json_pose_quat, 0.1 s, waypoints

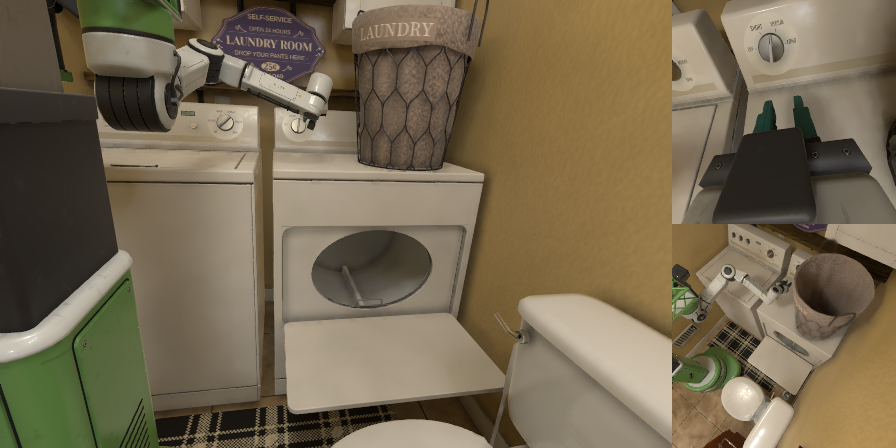R 947 -383 1072, 91 3 -42, 3 -100 0, 28. Camera -379 -248 1089, 93 -18 -31, -18 -98 5
{"arm": {"position": [0.947, -0.383, 1.072], "rotation": [0.008, -0.842, -0.014, -0.539], "gripper": 0.028}}

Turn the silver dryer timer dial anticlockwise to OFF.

{"arm": {"position": [1.001, -0.369, 1.069], "rotation": [0.019, -0.837, 0.018, -0.546]}}
